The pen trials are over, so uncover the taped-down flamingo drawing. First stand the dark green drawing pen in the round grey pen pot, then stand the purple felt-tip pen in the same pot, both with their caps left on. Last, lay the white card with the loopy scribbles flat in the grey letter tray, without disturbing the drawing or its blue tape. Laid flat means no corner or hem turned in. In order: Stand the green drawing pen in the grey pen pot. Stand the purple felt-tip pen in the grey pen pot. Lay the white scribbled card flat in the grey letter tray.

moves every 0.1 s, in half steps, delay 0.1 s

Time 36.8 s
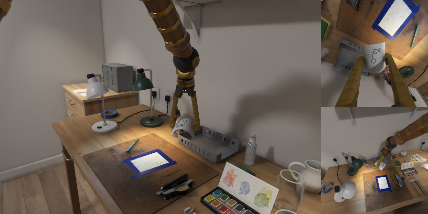C517 R530592467507595531405498530088

R561498518503534492500
R559498518503536492500
R559498518505536492500
R559498516506534492500
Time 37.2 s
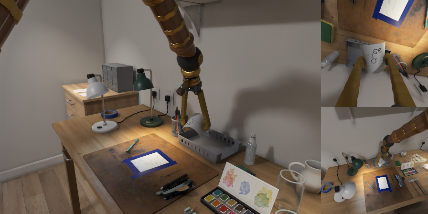C517 R545592471520594527417501556088

R557498516506532494500
R551498515506528494500
R543498513506524494500
R533498510506518494500
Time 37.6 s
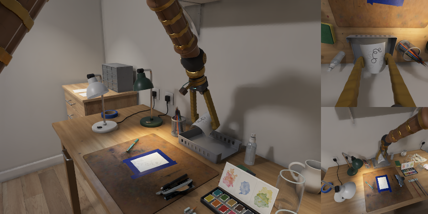C517 R557592475529592526432500573088

R526500508504514494500
R514500505502508496500
hold
hold
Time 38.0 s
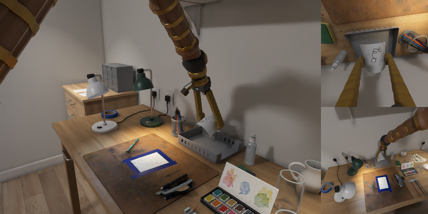C517 R561592476533591526439500579088

hold
R502522500496500504500
R504548504491502509500
R506570506489502515500
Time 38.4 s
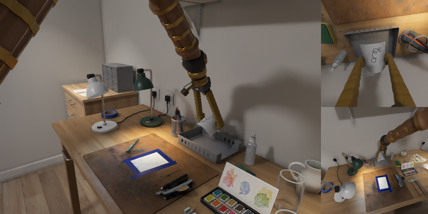C517 R562595476532592524439501579088

R506578506487500517500
R506574506489498517500
R506562506491500513500
R504546504493500510500
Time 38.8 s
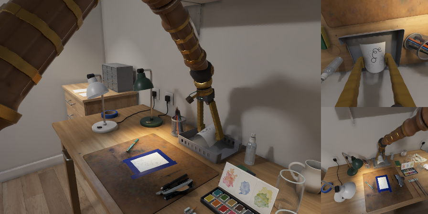C517 R563611478520597515439500579088

R502534502
R502522500500500502500
R500518500
R500514500
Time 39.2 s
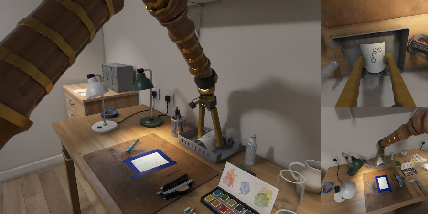C517 R563618478517598513439500579088

R500510500500500500540
R500506500500500500540
R500502500500500500540
R500502498500500500540
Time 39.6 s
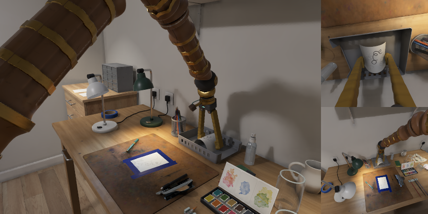C517 R563620479517598513439500579088

R500500498500500500540
R500500500500500500540
R500498500500500500534
hold
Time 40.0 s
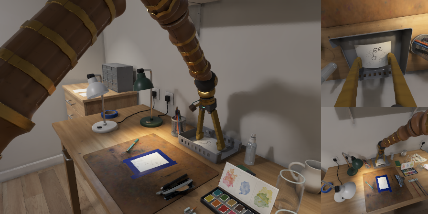C517 R563620478517598513439500579119

hold
R500500500
hold
hold
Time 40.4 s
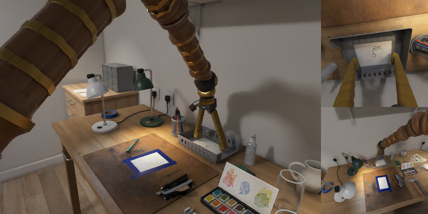C517 R563620478517598513439500579140

hold
R498488500502498498500
R496474498504498496500
R496454496506496492500
R494438496507494490500
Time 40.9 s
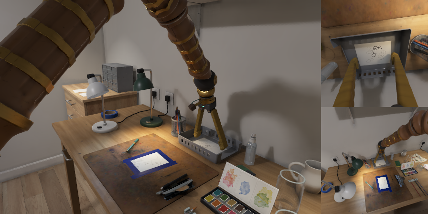C517 R563618478518597514438500579140

R489422489511492485500
R483410485513492481500
R476412474515490479500
R468422466517490477500
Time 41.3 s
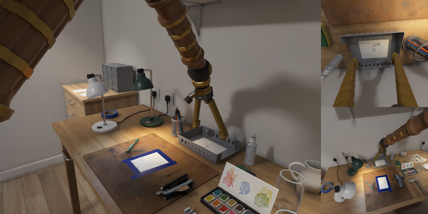C517 R560599475529592525434501575140

R468432466517490479500
R472442470517490485500
R478456475515492489500
R481468481510494493500
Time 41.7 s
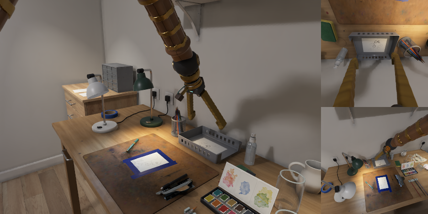C517 R554585468539583539428501569140

R489482489
hold
R500500500500500500500
hold
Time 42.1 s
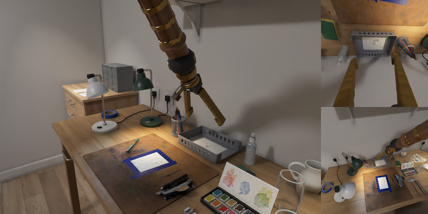C517 R552582466540581543427500568140

hold
hold
hold
hold
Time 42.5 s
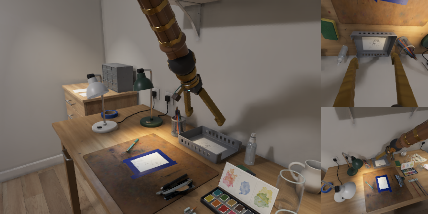C517 R552582466540581543427500568140

hold
hold
hold
hold
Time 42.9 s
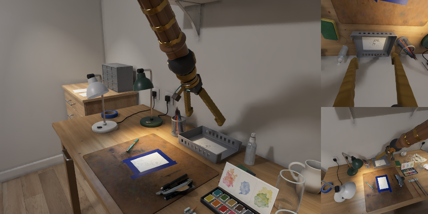C517 R552582466540581543427500568140

done
